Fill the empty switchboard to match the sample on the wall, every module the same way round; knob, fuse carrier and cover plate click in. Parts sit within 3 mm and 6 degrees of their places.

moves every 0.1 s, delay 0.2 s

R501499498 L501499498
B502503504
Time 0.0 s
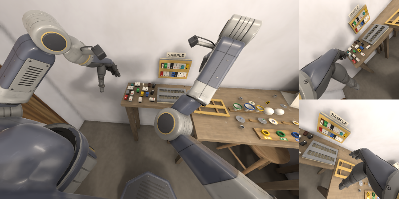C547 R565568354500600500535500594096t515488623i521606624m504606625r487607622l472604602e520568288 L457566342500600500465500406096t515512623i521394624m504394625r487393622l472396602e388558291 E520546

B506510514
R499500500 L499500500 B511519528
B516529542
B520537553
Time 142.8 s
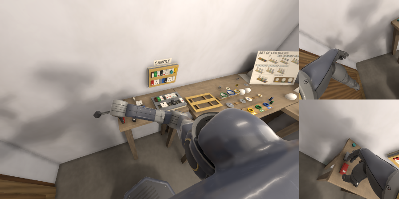C545 R456633345500600500470500595051t515514625i524580625m506580626r490541566l479539560e538610325 L384567257500600500557500418096t515512623i521394624m504394625r487393622l472396602e387559172 E465545

R502504500500499500500
R503508500500498500500
R503511500
R501512500
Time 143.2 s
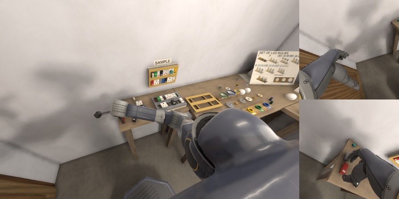C545 R456633345500600500469500595051t515514625i524580625m506580626r490541566l479539560e539611325 L384567257500600500557500418096t515512623i521394624m504394625r487393622l472396602e387559172 E465545

R501509500
R501505500
R501502500
hold
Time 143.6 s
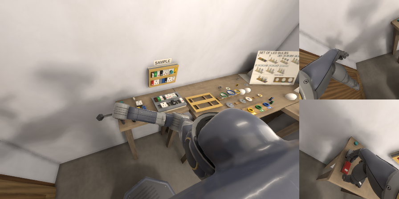C545 R457638345500600500468500595051t515514625i524580625m506580626r490541566l479539560e540613323 L384567257500600500557500418096t515512623i521394624m504394625r487393622l472396602e387559172 E465545

hold
Rt500504500i500496500m500495500
Rt500505500i500495500
Ri500495500m500495500
Rt500504500i500495500m500494500
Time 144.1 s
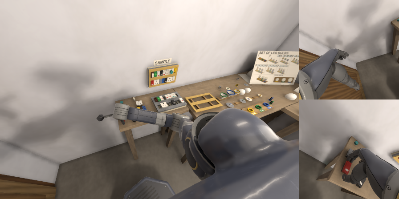C545 R457639346500600500468500595050t515515625i524579625m506579626r490541566l479539560e540613322 L384567257500600500557500418096t515512623i521394624m504394625r487393622l472396602e387559172 E465545

Rt500499500i500495500
Rt500501500i500499500m500499500
Rt501509499i499497500m500498499r500500499l500500499
Rt501517497i499496499m500496498r500500497l500500497
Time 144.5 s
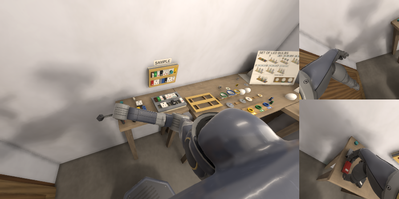C545 R457639346500600500468500595042t515517625i524574626m506573626r490541566l479539560e540613322 L384567257500600500557500418096t515512623i521394624m504394625r487393622l472396602e387559172 E465545

Rt502520496i499492498m500493497l501500497
Rt501517496m500492497r500500497
Rt501518496i499489498m499490497r500500497l501501498
Rl500500498
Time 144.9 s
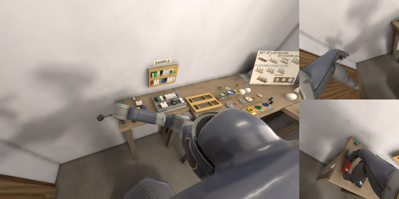C545 R457639346500600500468500595039t515520624i524574626m507574625r490541564l479540557e540613322 L384567257500600500557500418096t515512623i521394624m504394625r487393622l472396602e387559172 E465545

Rr500500497l500500498
R501498500i499490498r500500497l500500498
R501489500
R502480499r500501497l500501498e495490510
R503474500e495487512
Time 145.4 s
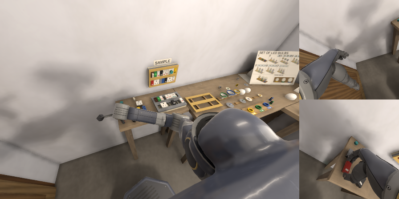C545 R457639346500600500468500595039t515520624i524574625m506573625r490541560l479540554e540613323 L384567257500600500557500418096t515512623i521394624m504394625r487393622l472396602e387559172 E465545

R507472502
R520477507501500499500m500491498r499501498l500501498
R534484513502500498500
R544491517502500498500e535500495
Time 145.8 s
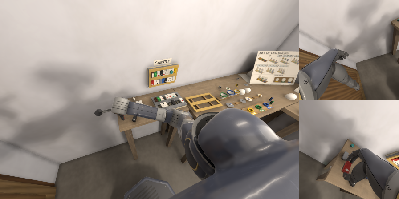C545 R458628346500600500468500595039t515520624i524574625m506573625r490541557l479541552e539609327 L384567257500600500557500418096t515512623i521394624m504394625r487393622l472396602e387559172 E465545

R549496519502499498500e541502490
R550498520503499498500e542503485
R550498519503500497500e539503482
R550498519502500497500e537502479
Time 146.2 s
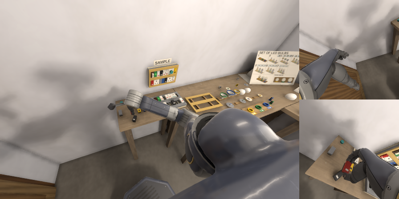C545 R476624353503600504467498595039t515520624i524574625m506573625r490542556l478542551e553609324 L384567257500600500557500418096t515512623i521394624m504394625r487393622l472396602e387559172 E465545

R549497520502500498500e535501477
R548497519503500498500e532500476
R547498518503500497500e528500477
R542500516502500498500e522500479
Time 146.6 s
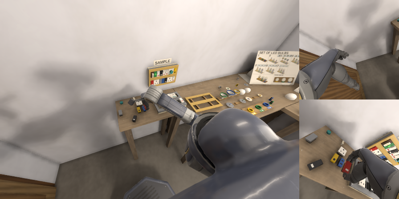C545 R498623363506600507467495594039t515520624i524574625m506573625r490542556l478542551e570610315 L384567257500600500557500418096t515512623i521394624m504394625r487393622l472396602e387559172 E465545

R535503513502500498500e517501480
R522509508e509504483
R510515504e503507486
R504515501
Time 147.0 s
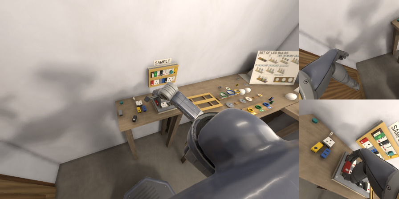C545 R516623370510599511466493594039t515520624i524574625m506573625r490542556l478542551e581610305 L384567257500600500557500418096t515512623i521394624m504394625r487393622l472396602e386559172 E465545

R502510500
R500505499
hold
hold
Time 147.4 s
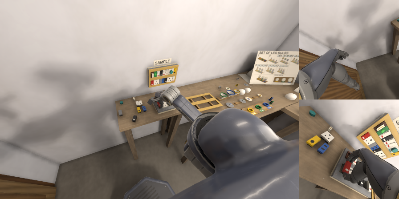C545 R519629371510599511466493594039t515520624i524574625m506573625r490542556l478542551e581613300 L384567258500600500557500418096t515512623i521394624m504394625r487393622l472396602e386559172 E465545

hold
R501501500
R502503501500499500500
R501504501
R500503500
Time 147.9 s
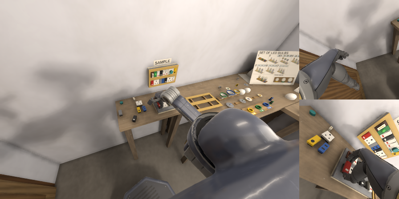C545 R519630371510599511466493594039t515520624i524574625m506573625r490542556l478542551e581613299 L384567257500600500557500418096t515512623i521394624m504394625r487393622l472396602e386559172 E465545

R499502499
R498500498
R499500497
R501500497499500501500
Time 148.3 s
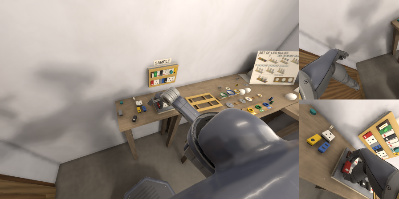C545 R519631372510599511466493594039t515520624i524574625m506573625r490542556l478542551e581614299 L384567257500600500557500418096t515512623i521394624m504394625r487393622l472396602e386559172 E465545

R502501499497500504500
R503502501494500506500
R504502502493500506500
R503503502493500505500
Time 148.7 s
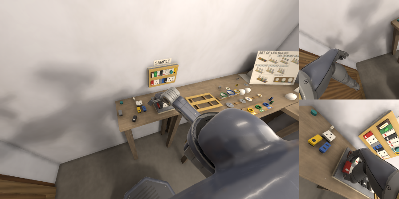C545 R519632371508599509466494594039t514520624i524574625m506574625r490542556l478542551e581614298 L384567257500600500557500418096t515512623i521394624m504394625r487393622l472396602e386559172 E465545

R502502501496500503500
hold
hold
R501503499t501509499i500495499m500495499
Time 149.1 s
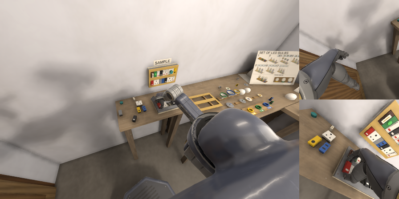C545 R520633372501600500466500594039t514520624i524574625m506573625r490542556l478542551e581614299 L384567257500600500557500418096t515512623i521394624m504394625r487393622l472396602e386559172 E465545

R501506499t499500500i500499500m500499500
Rt500498500i500502500m500501500
R501501499t500497500i500503500m500503500
Rt500497500i500504500m500504500
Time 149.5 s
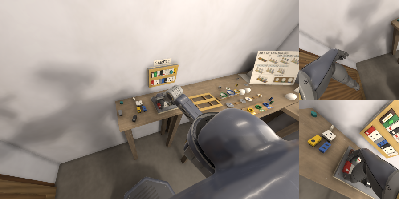C545 R520634372500600500466500594040t514519624i524574625m506574626r490542556l478542551e581615298 L384567257500600500557500418096t515512623i521394624m504394625r487393622l472396602e386559172 E465545

Rt500495500i500505500m500505500r500499502l500499501
Rt501495500i500503500m500505500r500498506l501497503
Rt501495500m500505500r500499505l501498505
R500499500
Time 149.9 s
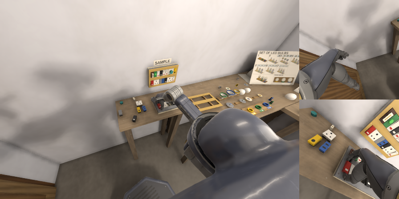C545 R520634372500600500466500594047t514516624i524578625m506577625r490542556l478542551e581615298 L384567258500600500557500418096t515512623i521394624m504394625r487393622l472396602e386559172 E465545

R500492500r500500502l500500502
R499483499t500501500m500499500r500500502l500501503e504491511
R491480494500503501500e501491515
R481482488499507502500t500502500m500498500r500500502l500500503
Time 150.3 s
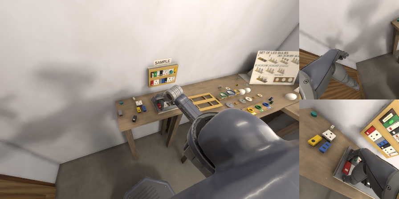C545 R520633372500600500466500594054t515512624i524580625m506582625r490541561l479539556e581614298 L384567258500600500557500418096t515512623i521394624m504394625r487393622l472396602e386559172 E465545

R470489482499511503500r500500502
R462497478499514503500r500500502
R459501476499515503500r500500502e471506519
R458501475500515503500l501500501e468504521
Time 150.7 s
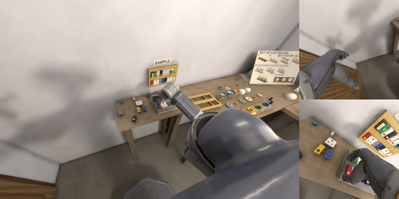C545 R513626369498600500473500596052t515513624i524580625m506580625r490540564l478540558e578612305 L384567257500600500557500418096t515512623i521394624m504394625r487393622l472396602e386559172 E465545

R459502475500515503500e463504520
R460502476500514504500e460503518
R464502479500513504500e462502515
R469503482500512503500e465501511
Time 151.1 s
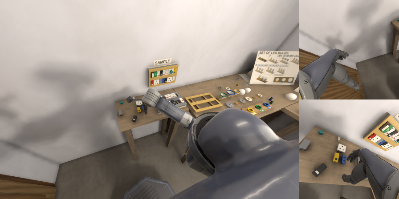C545 R492627357493600500499500600051t515514624i524580625m506580625r490540566l479539560e563615314 L384567257500600500557500418096t515512623i521394624m504394625r487393622l472396602e386559172 E465545

R477507486500509502500e473502505
R484510490500505501500e484503500
R493511495500502501500e494504497
R499509498
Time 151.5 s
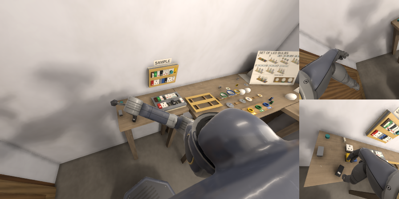C545 R478629349489599502516500599051t515514624i524580625m506580625r490540566l479539560e549616319 L384567257500600500557500418096t515512623i521394624m504394625r487393622l472396602e387559172 E465545

R501505500
R501501500
hold
hold
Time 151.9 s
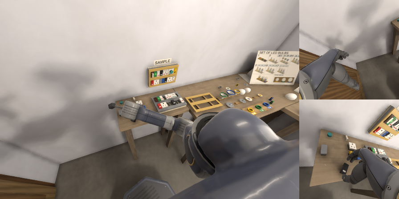C545 R476632348488599503518500598051t515514624i524580625m506580625r490540566l479539560e547617317 L384567257500600500557500418096t515512623i521394624m504394625r487393622l472396602e387559172 E465545

R501504500500499500500
R501509501500498500500
R501511501
R501511500
R501509499
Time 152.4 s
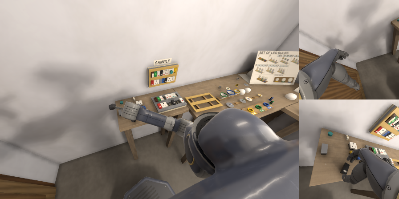C545 R476635348488599502517500599051t515514624i524580625m506580625r490540566l479539560e548618316 L384567257500600500557500418096t515512623i521394624m504394625r487393622l472396602e387559172 E465545

R501506500
hold
hold
hold
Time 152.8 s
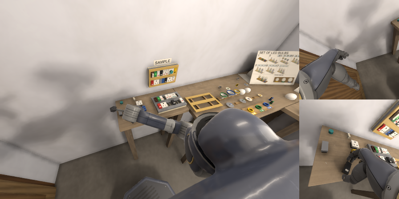C545 R476638348488599502516500599051t515514624i524580625m506580625r490540566l479539560e549620314 L384567257500600500557500418096t515512623i521394624m504394625r487393622l472396602e387559172 E465545

Rt500505500i500495500m500495500
hold
Ri500495500m500495500
Rt500504500i500495500m500495500
Rt500499500i500495500m500495500
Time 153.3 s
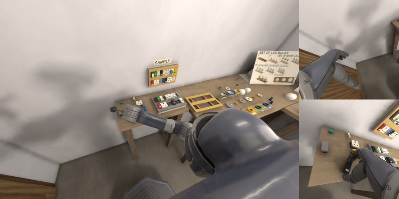C545 R476639348488599502516500599044t515517624i524576625m506576625r490540566l479539560e549620314 L384567257500600500557500418096t515512623i521394624m504394625r487393622l472396602e387559172 E465545

Ri500499500m500499500
Rt500507499i499498499m500498499r500500499l500500499
Rt501516498i499496499m500496499r500500497l500500497
Rt501520496i499493498m500493497
Rt501517497i499492499r500500497
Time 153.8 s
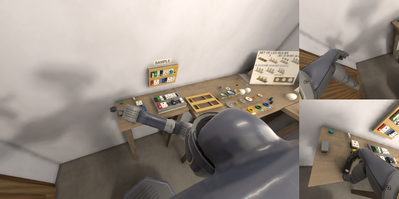C545 R476639348488599502516500599043t515516624i524573626m506573626r490540566l479539560e549620314 L384567257500600500557500418096t515512623i521394624m504394625r487393622l472396602e387559172 E465545

Rt501517496i499490498m500491497r500500497l501501498
Rt501517497l501501498
Rr500500497l501501498
Rm499491498r500500497l500500498
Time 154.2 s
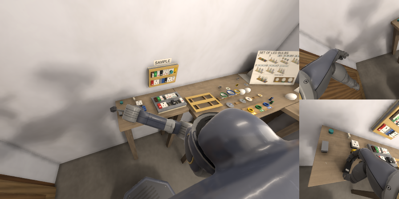C545 R476639348488599502516500599039t515519624i524574625m507573625r490540562l479540557e549620314 L384567257500600500557500418096t515512623i521394624m504394625r487393622l472396602e387559172 E465545

hold
R501495499r500501497l500500498
R501486499
R501478500e495490513
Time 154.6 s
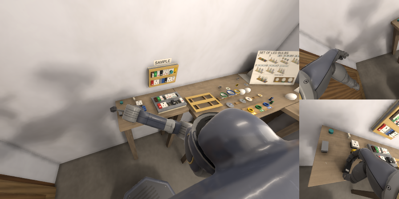C545 R476639348488599502516500599039t515519624i524573625m506573625r490540559l479540554e549620314 L384567257500600500557500418096t515512623i521394624m504394625r487393622l472396602e387559172 E465545

R502474501r500501499l500501498
R508475506500498500500
R518480515500495499500
R528486523501493498500r500501499
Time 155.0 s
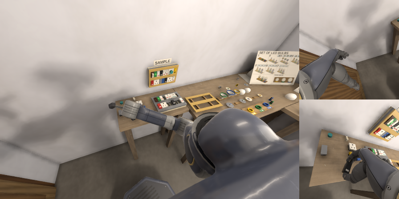C545 R476630348488599502516500599039t515519624i524573625m506573625r490541557l478541552e547616318 L384567257500600500557500418096t515512623i521394624m504394625r487393622l472396602e387559172 E465545

R535492528501491497500e534494496
R538496531501490497500e537494492
R538497532502490498500e535495488
R538498532502490498500e531496486
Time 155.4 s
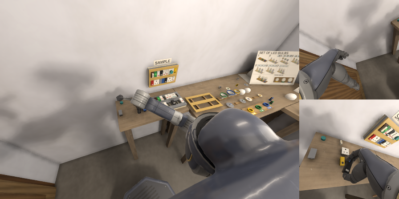C545 R487624357491600502506499600039t515519624i524573625m506573625r490542556l478541551e557613319 L384567257500600500557500418096t515512623i521394624m504394625r487393622l472396602e387559172 E465545

R538498532502490497500e528495487
R538497532503490497500e525493489
R539498532503490498500e523492490
R538498531502490498500
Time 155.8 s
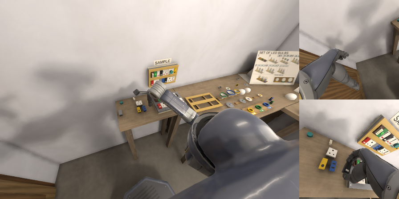C545 R504623372495600503490496599039t515519624i524573625m506573625r490543556l478541551e571611313 L384567257500600500557500418096t515512623i521394624m504394625r487393622l472396602e386559172 E465545

R536497529502491498500
R532499526503492498500
R527502522502493498500
R519507515502495499500
